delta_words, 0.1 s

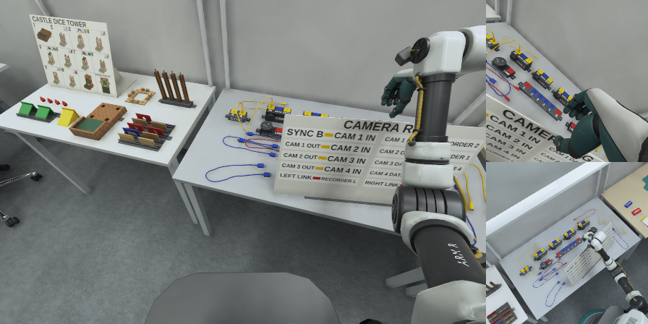R 419 381 499, -2 100 -5, 13 6 99, 43, tips 15 18 124, 21 76 125, 4 76 125, -12 77 121, -27 80 110. Base. Head -1 51. Camera 1509, 0 79 62, 100 0 0

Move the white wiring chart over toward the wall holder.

R right 2 down 3 away 3 tipnear 1 ccw 1 tipright 1 open 1t500499500i500500500m500500500r500500500l500500500 B500500500
